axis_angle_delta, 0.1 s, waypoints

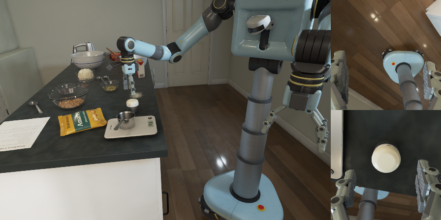R 472 -501 111, 1 0 -100, -50 -87 -1, 88. L 615 241 175, 0 0 -100, 0 -100 0, 104. Camera 1173 289 488, -70 -57 -42, -62 79 -3

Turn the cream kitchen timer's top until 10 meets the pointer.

right position: -0.1 -0.1 -2.8; rotation: -0.85 -0.52 0.05 0.4
left position: 0.0 0.0 0.0
